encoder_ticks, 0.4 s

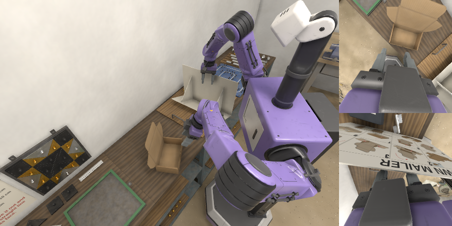R joints 158 -6 -57 132 49 -58 38, 268 -467 272, 1 8 -100, -98 21 0, 50. L joints 134 24 67 126 -62 -80 120, 408 24 312, 43 -1 -90, -2 -100 0, 50. Torso joints 820. Base. Camera 386 493 976, 12 -69 -72, -99 -8 -9
3844,1977,1401,3550,2611,1389,2484,50,3571,2316,2811,3484,1337,1139,3416,50,820,0,0,2048

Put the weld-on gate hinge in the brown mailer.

3848,1899,1523,3560,2669,1376,2588,50,3571,2316,2811,3484,1337,1140,3416,50,820,0,0,2048
